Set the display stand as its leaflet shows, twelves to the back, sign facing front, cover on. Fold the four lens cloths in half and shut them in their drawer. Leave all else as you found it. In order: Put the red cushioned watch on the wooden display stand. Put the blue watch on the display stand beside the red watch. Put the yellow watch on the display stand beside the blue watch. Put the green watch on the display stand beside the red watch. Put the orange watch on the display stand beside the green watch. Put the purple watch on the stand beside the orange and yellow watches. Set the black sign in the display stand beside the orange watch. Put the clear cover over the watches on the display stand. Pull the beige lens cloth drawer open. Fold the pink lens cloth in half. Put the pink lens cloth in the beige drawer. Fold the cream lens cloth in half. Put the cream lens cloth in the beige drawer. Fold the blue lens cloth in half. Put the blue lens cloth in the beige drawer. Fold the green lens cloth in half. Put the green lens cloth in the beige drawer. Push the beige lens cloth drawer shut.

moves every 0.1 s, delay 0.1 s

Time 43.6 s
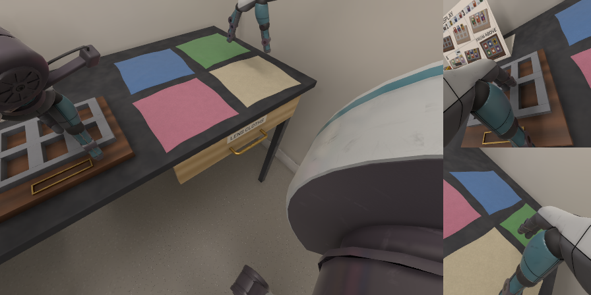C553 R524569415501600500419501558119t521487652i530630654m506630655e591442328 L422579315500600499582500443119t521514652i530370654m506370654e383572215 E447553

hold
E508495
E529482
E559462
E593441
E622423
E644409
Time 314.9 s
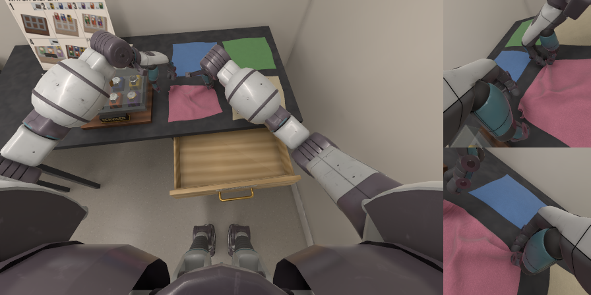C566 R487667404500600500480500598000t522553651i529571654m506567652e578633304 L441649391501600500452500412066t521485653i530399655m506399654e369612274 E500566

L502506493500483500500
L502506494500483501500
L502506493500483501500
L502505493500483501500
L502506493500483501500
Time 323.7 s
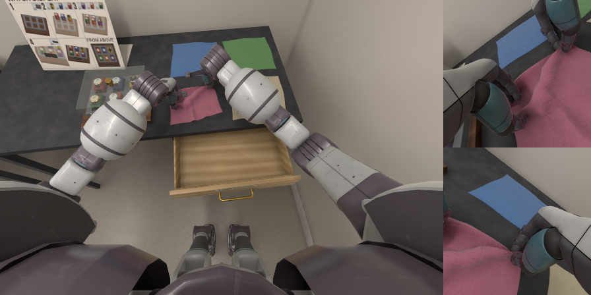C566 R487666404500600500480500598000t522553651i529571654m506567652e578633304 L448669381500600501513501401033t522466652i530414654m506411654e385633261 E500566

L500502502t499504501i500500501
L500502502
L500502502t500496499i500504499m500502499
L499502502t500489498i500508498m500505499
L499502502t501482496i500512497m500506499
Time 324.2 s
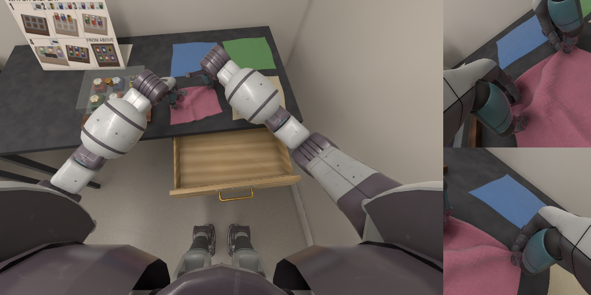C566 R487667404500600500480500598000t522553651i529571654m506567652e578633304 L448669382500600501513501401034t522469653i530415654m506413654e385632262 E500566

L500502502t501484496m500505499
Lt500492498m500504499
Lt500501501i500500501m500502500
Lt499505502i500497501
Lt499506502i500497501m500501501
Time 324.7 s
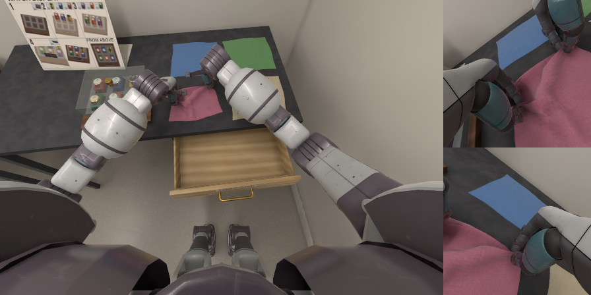C566 R487666403500600500480500598000t522553651i529571654m506567652e578633304 L447669382500600502513502401012t523453650i530425653m506418653e385633262 E500566

L500501500t499505502i500497501
Lt500504502
Lt500504502
hold
L500502500t500505501i500499500
L500503501t500506501
Lt499507502i500499501m500501501
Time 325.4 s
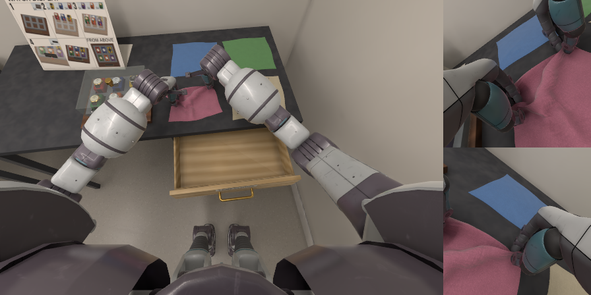C566 R487667404500600500480500598000t522553651i529571654m506567652e578633304 L447669383500600502513502401017t522457652i530421654m506419654e385633262 E500566

L500503501t500504502i500498501m500500501
L499504501i500502500m500503500
L499504501t500497499i500504499m500502499
L499504502t501490497i500509498m500504499
Lt501483495i500511497m500506498
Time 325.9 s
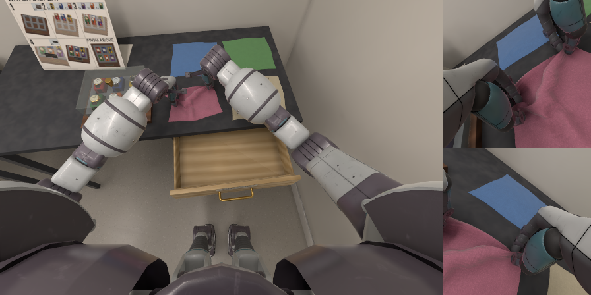C566 R487667404500600500480500598000t522553651i529571654m506567652e578633304 L447669384500600501513501401016t522458652i530423654m506421654e385632263 E500566

L499504503
Li500505498
L499502501t501491497i500505498m500504499
hold
Lt501491497i499506498
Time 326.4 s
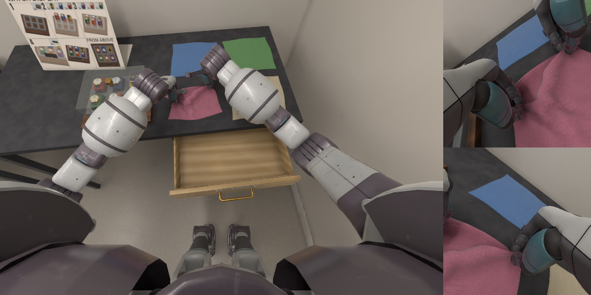C566 R487666404500600500480500598000t522553651i529571654m506567652e578633304 L447669384500600502513502401002t523449650i530429652m506425653e386633263 E500566

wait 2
Lt501490497m500504499
hold
Li500507498
hold
Li500508498
Lt501489496m501504499
hold
Lm500505499
Li500508497
R500499500 L500502501
R500497500 L499499501499500500500
R500495500 L499496500
R501493500 L499494500499501500500t501488496
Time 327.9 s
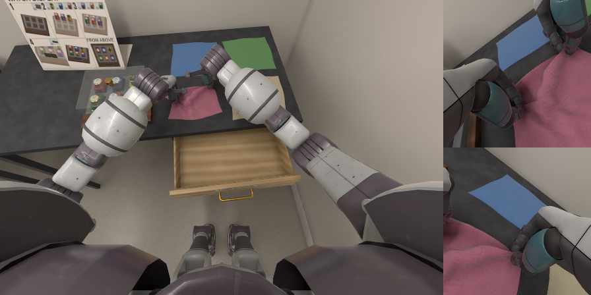C566 R487666403500600500480500598000t522553651i529571654m506567652e578633304 L447669384500600501513501401001t522450651i530429653m505427654e386632263 E500566

R501493499500499500500 L500493501
R502492498 L500491501
R502491497500499500500 L500490500499501500500i500509497
R503485494500499500500 L500486499m501504498
R504478489500498500500 L499481498500502500500
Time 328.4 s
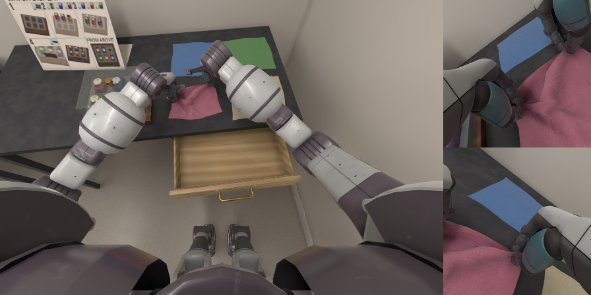C566 R487662403500600500479500598000t522553651i529571654m506567652e579632305 L447665384500600500512500401001t522449651i530429653m505428654e385631265 E500566

R506472485500498500500 L499476497500502500500
R507469483499497500500 L499475496500502500500
R507469483e513493504 L500474496500503500500
R507469484499498500500 L499475496
R506472483 L500477494499502499500
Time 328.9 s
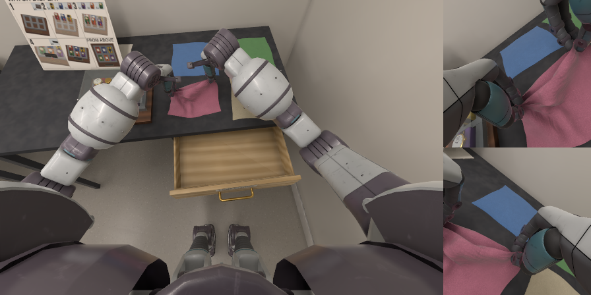C566 R491647396500600501475499597000t522553651i529571654m506567652e585630305 L447653383500600501508501400001t523449651i530429653m506428653e382628267 E500566

R506476481499499500500 L501480490e492492503
R505478480 L502481487
R504479479 L502482485
R504480479 L502484485
R504481480 L502484485
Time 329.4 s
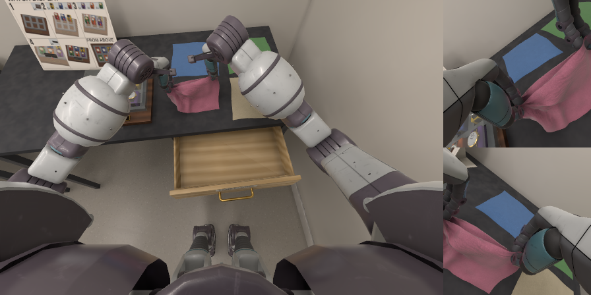C566 R494634386500600501473499596000t522553651i529571654m506567652e589629305 L448642378501600500506500400001t523449651i530429653m506428653e378625268 E500566

R504485485 L501487489
R502491491 L501492493
R501496496 L500497497
hold
R500500500
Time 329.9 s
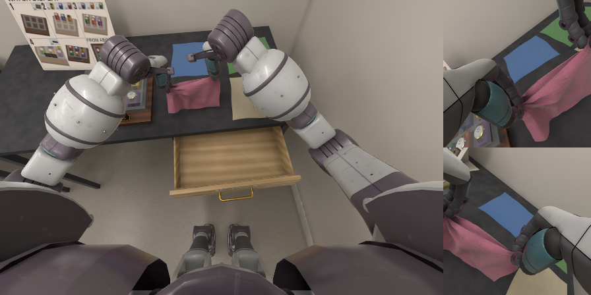C566 R495628379500600500473500596000t522553651i529571654m506567652e590629305 L449636372501600500506500400001t523449651i530429653m506428653e377624267 E500566

L500500500
hold
hold
hold
hold
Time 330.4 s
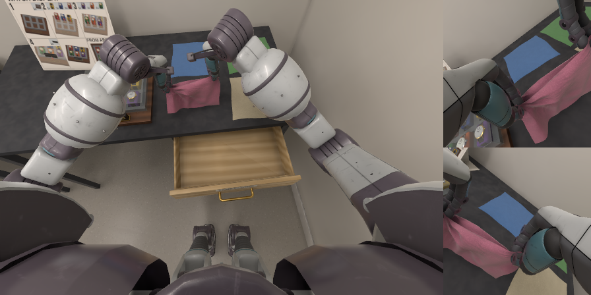C566 R495628379500600500473500596000t522553651i529571654m506567652e590629305 L448636372501600500506500400000t523449651i530429653m506428653e377624267 E500566

hold
hold
hold
hold
hold
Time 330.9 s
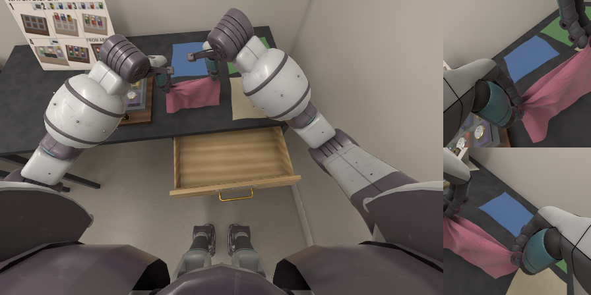C566 R495628379500600500473500596000t522553651i529571654m506567652e590629305 L448636372501600500506500400000t523449651i530429653m506428653e377624267 E500566

hold
hold
hold
hold
hold
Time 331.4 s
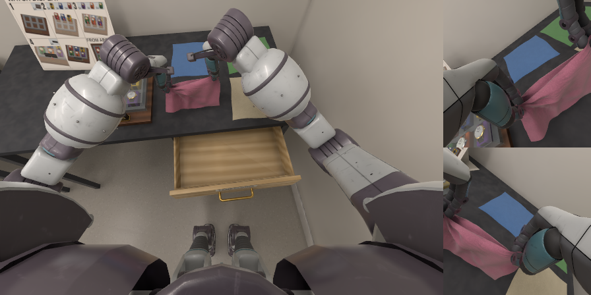C566 R495628379500600500473500596000t522553651i529571654m506567652e590629305 L448636372501600500506500400000t523449651i530429653m506428653e377624267 E500566

hold
hold
R501500497 L501500497
R503500492501500500500 L503501492501500501500
R507500482502500500500 L507501482502500501500
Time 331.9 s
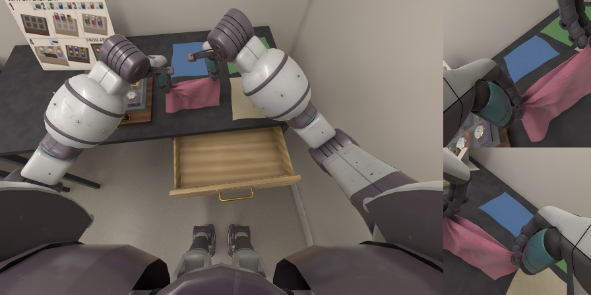C566 R495628378500600500473500596000t522553651i529571654m506567652e590629305 L449636372501600500506500400000t523449651i530429653m506428653e377624267 E500566

R511500472503500500500 L510501472503500500500
R513499467503500501500 L512501466503500500500
R513500466503500501500 L513502465503500500500
R513501467503500501500e521505479 L513503467503500500500
R514503469502500500500e523503478 L514505469503500500500
